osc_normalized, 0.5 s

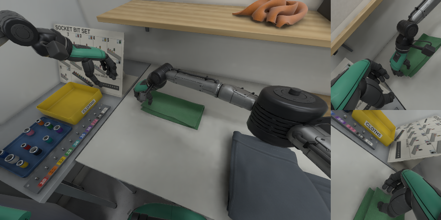R 567 177 831, 11 -2 -99, 38 93 2, 31, tips 15 24 125, 21 70 126, 4 70 126, -13 71 122, -28 73 109. L 484 270 1009, 6 -4 -100, -85 53 -7, 33, tips 15 -23 125, 21 -71 125, 4 -71 125, -12 -72 122, -27 -74 109. Base. Head 8 42. Camera 139 12 1286, 64 10 -76, 14 -99 -2

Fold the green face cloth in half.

[0.022, 0.023, -0.073, -0.003, 0.015, -0.001, 0.26, -0.003, -0.009, -0.007, 0.000, 0.007, -0.001, 0.000, 0.007, -0.004, 0.000, 0.007, 0.000, 0.000, 0.008, 0.000, 0.000, 0.000, 0.000, 0.000, 0.000, 0.000, 0.30, 0.000, 0.000, 0.000, 0.000, 0.000, 0.000, 0.000, 0.000, 0.000, 0.000, 0.000, 0.000, 0.000, 0.000, 0.000, 0.000, 0.000, 0.000, 0.000, 0.000]
